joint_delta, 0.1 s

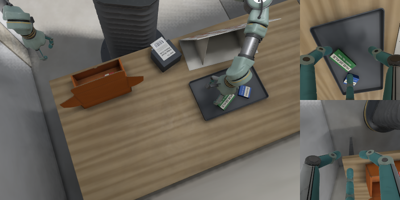R joints 56 66 -52 120 128 -129 17, 395 -359 947, 0 -1 -100, 20 98 -1, 50, tips 0 -33 146, 29 16 146, -29 17 147. L joints 100 61 -122 79 123 -81 80, 500 486 889, -1 -1 -100, -74 -67 1, 93, tips 0 55 147, 47 -27 147, -47 -27 147. Torso joints 384. Base. Camera 869 157 1956, -27 0 -96, -9 100 2

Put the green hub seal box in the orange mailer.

R500500500500500500500501t500500500i500500500m500500499 L452477514341545506480501t500500500i500499500m500500500 B500500500
